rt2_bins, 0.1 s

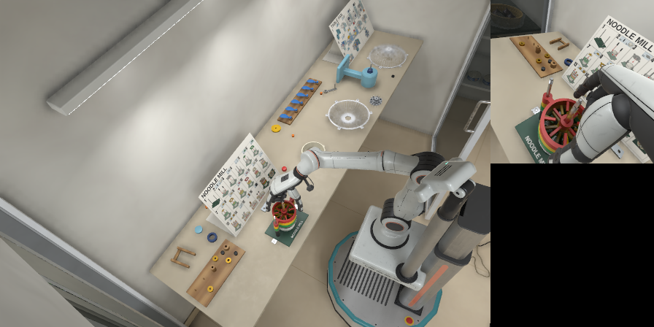R 504 189 151, -12 24 -96, 90 44 -1, 85, tips 22 -6 177, 22 139 178, 9 62 106, -14 57 94, -31 55 84. Base. Camera 88 814 1527, 41 -44 -80, -85 -50 -16

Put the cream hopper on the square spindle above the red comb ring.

0 128 128 143 128 128 128 96 128 128 128 128 128 128 128 128 128 128 128 128 128 128 128 128 128 128
